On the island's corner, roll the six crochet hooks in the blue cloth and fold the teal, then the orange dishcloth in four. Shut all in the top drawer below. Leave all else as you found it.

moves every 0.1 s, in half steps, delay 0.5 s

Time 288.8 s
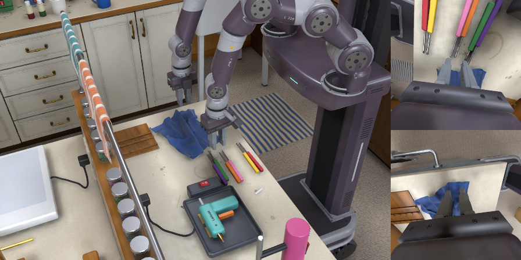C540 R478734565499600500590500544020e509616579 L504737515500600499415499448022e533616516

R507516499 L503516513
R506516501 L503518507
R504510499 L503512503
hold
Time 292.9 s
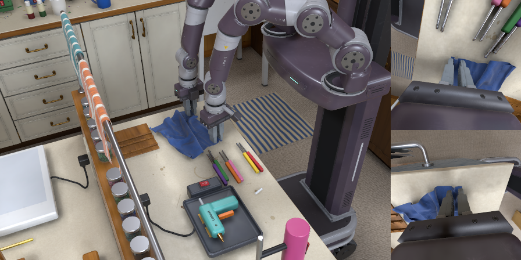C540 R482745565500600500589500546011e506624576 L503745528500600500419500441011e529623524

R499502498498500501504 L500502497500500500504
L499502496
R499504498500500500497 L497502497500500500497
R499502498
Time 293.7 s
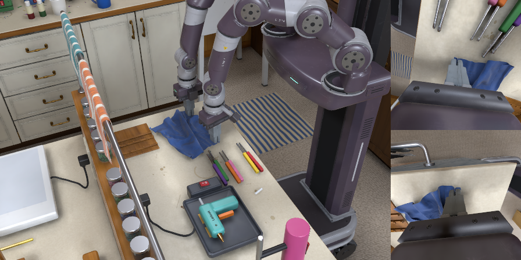C540 R481745564500600500589500546002e506624576 L502745527500600500419500441002e529624523

hold
hold
R501494502 L499492498498504501500
R501482502500502500500 L496482495498508501500
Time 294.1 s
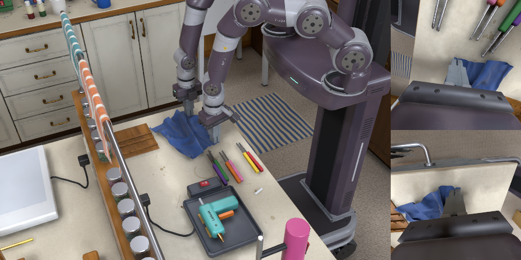C540 R481745564500600500589500546002e506624576 L502745527500600500419500441002e529624523

R498474501501504502500 L493474495500510500500
R498472501501504502500 L493470495500510500500
R498470501500504500500 L492468493500510500500
R498468501498504501500 L492468493500510500500
R494464499498504504500 L489466493497508503500
R492462496498502504500 L485464491497506505500
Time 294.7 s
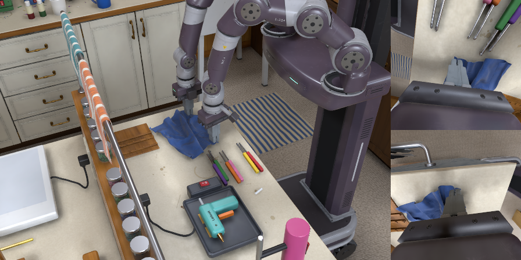C540 R480743564500600500589500545002e507622577 L501743526500600500417500444002e530621522

R488460494498502507500 L481460489498506507500
R485458494498502507500 L479458486496506508500
R482456494498502507500 L477456485495506507500
R479454493496502508500 L473454486496506508500
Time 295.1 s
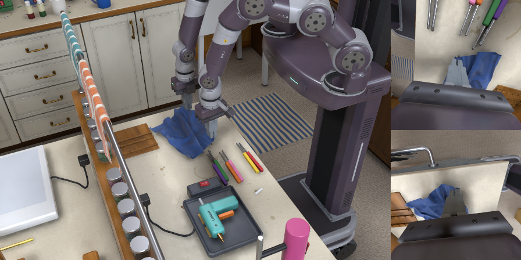C540 R480738564499600500590501543002e509618578 L499737525500600500414500450002e532618522

R478452492496502508500 L473454486496506508500
R478452492498504507500 L473454486496506508500
R478452492498504507500 L473454486497506505500
R474452490496502508500 L473456486497506505500
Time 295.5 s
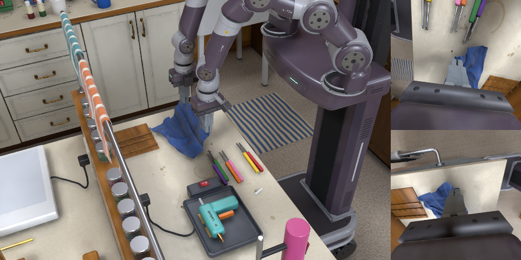C540 R477728563494600498591506541002e513611580 L495728522494600497411494454002e536611520

R477454490498502507500 L473456486496506508500
R478458492498502507500 L476458486496506508500
R478458492496502508500 L477458488496504508500
R478460492496500511500 L477460488496502511500
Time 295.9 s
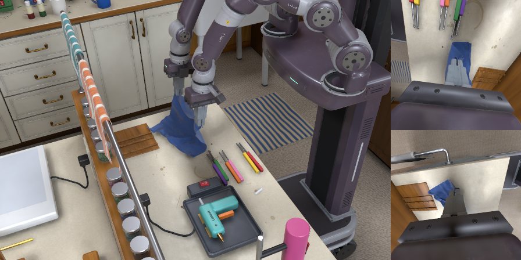C540 R472718562489599496591512539002e517605582 L489718519489599495410488459002e539606519

R480460491494500512500 L476462489494500512500
R480462491494500512500 L478462489494500512500
R478462492496500511500 L478462489496500511500
R478462492496500511500 L478462489496500511500
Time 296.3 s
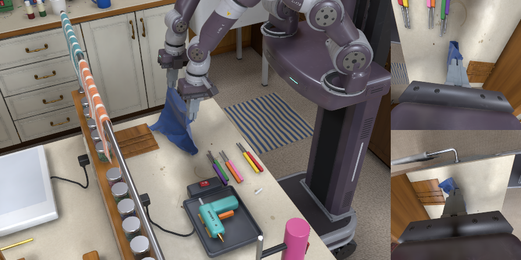C540 R466709560483598494591518537002e519601583 L483709516483598493409482463002e542603518

R478462492496500511500 L478464489494500512500
R478462492496500511500 L478464489494500512500
R478464492497500512500 L478462489496500511500
R477464490496500514500 L478462489496500511500
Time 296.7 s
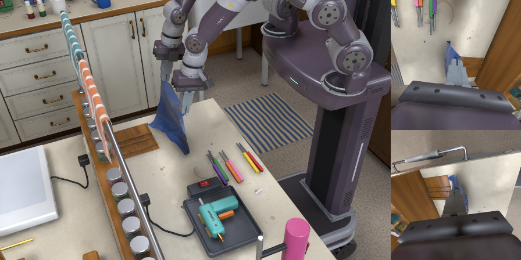C540 R461700558475596490589527536002e522598585 L477700514475596490411473464002e545599517

R477464490494500512500 L478464489494500512500
R477464490496500511500 L478466489494500512500
R477466490496500511500 L480466491494500512500
R480468491496500511500 L481468489495500509500
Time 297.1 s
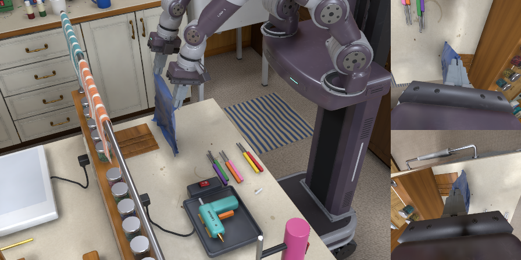C540 R456693556468594487587535536002e525596586 L472693512467594487413465465002e547597517

R488480494 L489478493497500505500
hold
R501498502
hold
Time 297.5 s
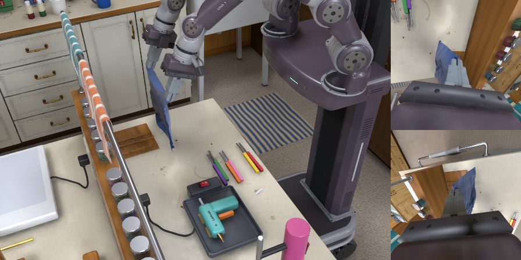C540 R451685554460590484583543534002e526594586 L467685509460590484416456466002e549595517

hold
hold
hold
hold
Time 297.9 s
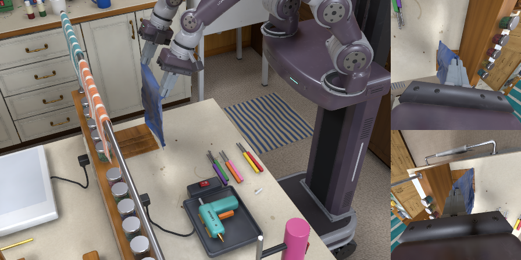C540 R448682552457588482582547534002e526594586 L465682508457588482418453467002e549595517

R506504498 L505504503
R510508497502502499500 L508510509502500499500
R513512500502502496500 L510514510502500496500
R516516500 L513516510503500495500
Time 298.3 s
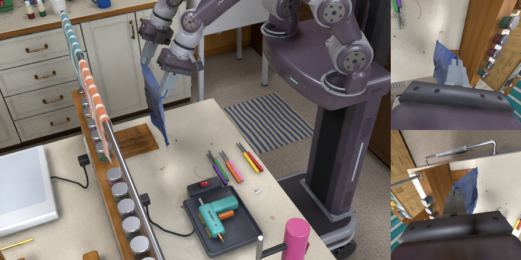C540 R448682553457588482582547534002e526594586 L465682508457588482418453467002e549595517

R517518502502500493500 L518518509503500495500
R521520507504500492500 L520520509504500492500
R525522508504500492500 L523522510504500492500
R527526509504500492500 L527526509504500492500
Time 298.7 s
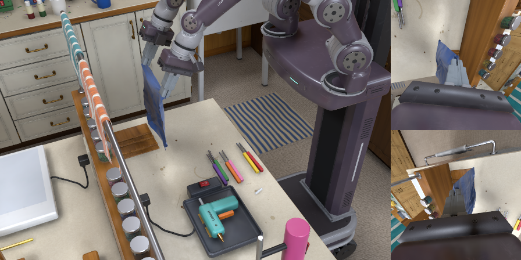C540 R449684552457589483582546533002e526594586 L466683510457589483418454467002e549596517

R529528510502500490500 L530528509504500492500
R530530512502500490500 L530530512504500492500
R533532512504500492500 L533532512504500492500
R536534512504500492500 L536534512504500489500
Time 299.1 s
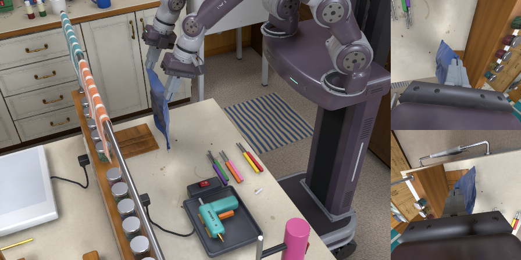C540 R453688553462591485585541534002e526595585 L469688512462591485415459466002e548596517

R536534512504500492500 L537534514504500489500
R536534512504500492500 L537534514504500492500
R540536514502500490500 L537536514504500492500
R538536513502500490500 L537536514504500492500
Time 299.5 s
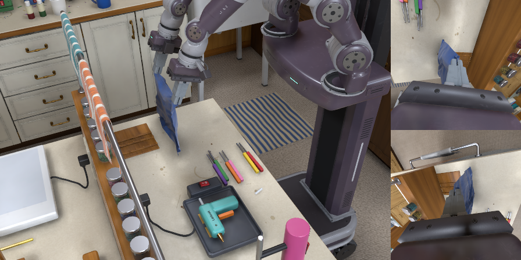C540 R458695556468594487587535535002e525596585 L475695514468594487413465465002e547597518

R537534514504500492500 L537534514504500492500
R537534514504500492500 L537534514504500492500
R534532514504500492500 L536532512504500492500
R533532512504500492500 L533530512504500492500
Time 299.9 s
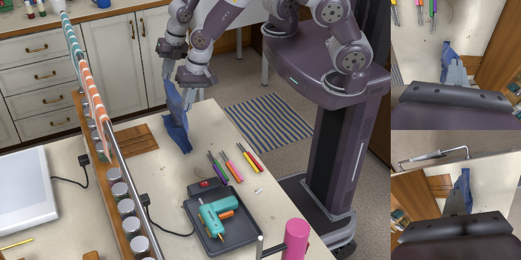C540 R466703559474596490589528536002e524597585 L482703517474596490411472464002e546599519

R533530512504500492500 L533532512504500492500
R533530512502500493500 L533530512502500493500
R533532512502500493500 L533530512503500495500
R533532512503500495500 L534532514503500495500
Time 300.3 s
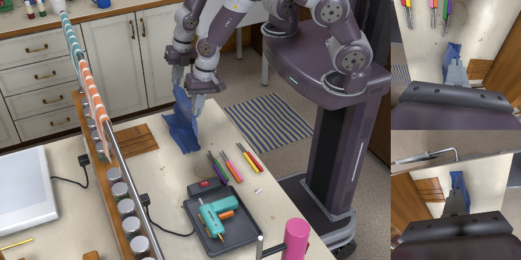C540 R473711562480598492591521536002e523600584 L490710520480598492409479463002e545601520

R533530512502500496500 L533532512503500495500
R534532511502500496500 L533532512502500493500
R533532512501500494500 L533532512502500493500
R533532512502500493500 L533530512
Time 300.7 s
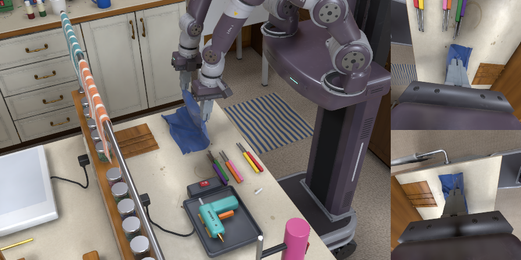C540 R480718564486599494592516537002e521602583 L496717522486599494408484463002e543603521

R532530511503500495500 L533530512502500496500
R533528512503500495500 L533530512503500495500
R530528512502500496500 L532528511503500495500
R530528512501500494500 L530526512503500495500
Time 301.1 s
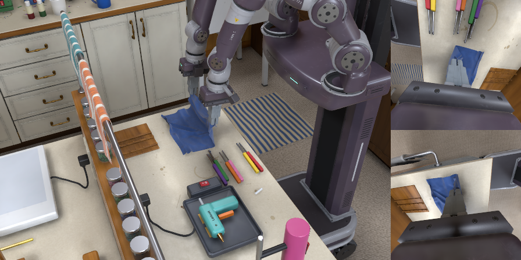C540 R487725567489599496592512537002e519606582 L503725525490599496408489462002e540607523

R529524510501500494500 L529524510502500493500
R525520508503500495500 L526522510
R525520508503500495500 L525520508502500496500
R523518507502500496500 L523518507503500495500
